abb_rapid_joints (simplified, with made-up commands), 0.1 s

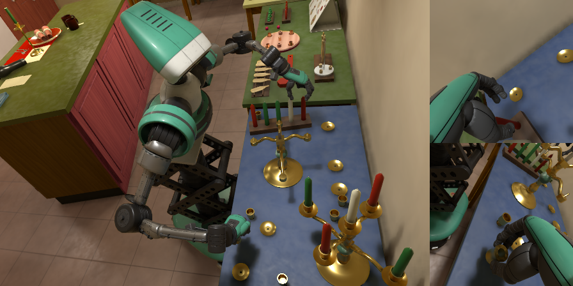R joints -30 46 47 116 97 -98 -79, 276 -413 78, 0 0 -100, 20 98 0, 20, tips 15 27 124, 24 62 126, 6 62 125, -10 43 56, -22 42 51. L joints 76 59 -61 129 53 -88 62, 479 167 206, 0 0 -100, -100 0 0, 43, tips 15 -18 125, 24 -76 126, 6 -76 125, -10 -41 66, -22 -39 59. Torso joints 218. Base. Camera 503 -861 1022, -29 65 -70, 96 20 -22
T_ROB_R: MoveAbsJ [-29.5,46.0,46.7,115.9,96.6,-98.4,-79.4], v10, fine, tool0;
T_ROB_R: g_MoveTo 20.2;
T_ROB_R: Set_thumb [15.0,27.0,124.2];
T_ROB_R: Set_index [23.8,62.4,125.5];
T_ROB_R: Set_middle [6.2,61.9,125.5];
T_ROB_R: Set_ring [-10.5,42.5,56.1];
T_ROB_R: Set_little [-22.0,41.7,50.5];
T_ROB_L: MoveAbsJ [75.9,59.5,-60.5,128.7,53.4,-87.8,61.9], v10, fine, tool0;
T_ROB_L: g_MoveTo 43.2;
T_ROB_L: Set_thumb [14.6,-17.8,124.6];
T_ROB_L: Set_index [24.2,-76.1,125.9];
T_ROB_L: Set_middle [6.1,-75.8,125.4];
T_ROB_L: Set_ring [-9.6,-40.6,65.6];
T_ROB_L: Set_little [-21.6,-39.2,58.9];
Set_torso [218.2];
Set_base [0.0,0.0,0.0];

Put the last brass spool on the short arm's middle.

T_ROB_R: MoveAbsJ [-28.2,48.6,47.7,122.5,100.0,-97.1,-68.3], v300, fine, tool0;
T_ROB_R: g_MoveTo 5.4;
T_ROB_R: Set_thumb [16.3,45.0,119.2];
T_ROB_R: Set_index [22.1,53.3,122.5];
T_ROB_R: Set_middle [6.0,53.7,122.3];
T_ROB_R: Set_ring [-10.2,42.4,56.2];
T_ROB_R: Set_little [-21.4,41.3,50.6];
T_ROB_L: MoveAbsJ [75.7,59.5,-60.7,128.7,53.2,-87.6,62.0], v10, fine, tool0;
T_ROB_L: g_MoveTo 43.0;
T_ROB_L: Set_thumb [14.7,-18.4,124.6];
T_ROB_L: Set_index [24.2,-75.7,125.8];
T_ROB_L: Set_middle [6.1,-75.0,125.4];
T_ROB_L: Set_ring [-9.7,-40.6,64.7];
T_ROB_L: Set_little [-21.3,-39.3,58.7];
Set_torso [219.5];
